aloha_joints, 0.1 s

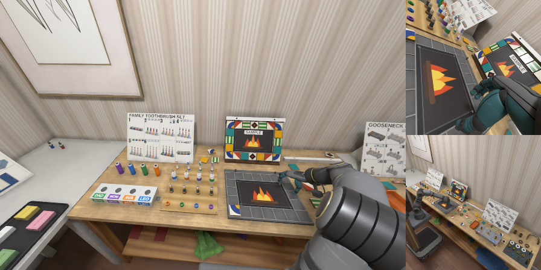R joints 39 16 -4 102 45 61 -99, 433 -192 82, 1 2 -100, 82 57 2, 53, tips 13 6 105, 18 72 106, 3 72 105. Torso joints 364. Base. Camera 28 164 616, 83 6 -55, 7 -100 0
[0.675, 0.284, -0.072, 1.786, 0.785, 1.066, -1.734, 0.66, 0.013, 0.006, 0.105, 0.018, 0.072, 0.106, 0.003, 0.072, 0.105, 0.364, 0.000, 0.000, 0.000]

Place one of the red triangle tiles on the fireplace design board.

[0.693, 0.370, -0.112, 1.670, 0.811, 0.990, -1.607, 0.66, 0.013, 0.007, 0.105, 0.018, 0.073, 0.106, 0.003, 0.072, 0.105, 0.364, 0.000, 0.000, 0.000]
